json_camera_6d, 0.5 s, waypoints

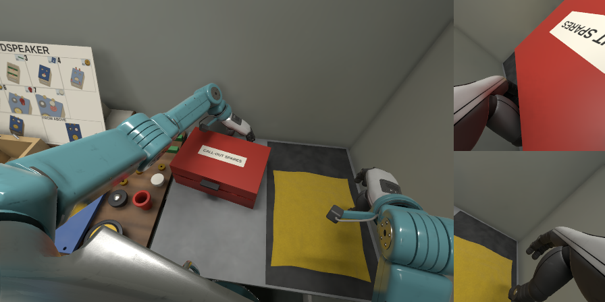R 300 103 468, 12 42 90, 48 -82 32, 65, tips 15 7 124, 21 87 126, 4 87 125. L 43 -25 760, 0 61 79, -99 -10 8, 36, tips 15 -22 124, 21 -72 125, 4 -73 125. Base. Head 24 53. Camera 618, 0 -61 -79
{"right": {"position": [0.300, 0.103, 0.468], "rotation": [-0.869, -0.393, 0.299, 0.480, -0.815, 0.324], "gripper": 0.065, "thumb": [0.015, 0.007, 0.124], "index": [0.021, 0.087, 0.126], "middle": [0.004, 0.087, 0.125]}, "left": {"position": [0.043, -0.025, 0.760], "rotation": [-0.132, 0.788, -0.601, -0.991, -0.104, 0.081], "gripper": 0.036, "thumb": [0.015, -0.022, 0.124], "index": [0.021, -0.072, 0.125], "middle": [0.004, -0.073, 0.125]}, "base": [0.000, 0.000, 0.000], "head": [0.413, 0.919]}

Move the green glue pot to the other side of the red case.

{"right": {"position": [0.300, 0.103, 0.468], "rotation": [-0.869, -0.394, 0.299, 0.480, -0.815, 0.323], "gripper": 0.065, "thumb": [0.015, 0.007, 0.124], "index": [0.021, 0.087, 0.126], "middle": [0.004, 0.087, 0.125]}, "left": {"position": [0.044, -0.058, 0.718], "rotation": [-0.132, 0.788, -0.601, -0.991, -0.104, 0.081], "gripper": 0.020, "thumb": [0.016, -0.036, 0.121], "index": [0.021, -0.061, 0.123], "middle": [0.004, -0.066, 0.124]}, "base": [0.000, 0.000, 0.000], "head": [0.411, 0.919]}
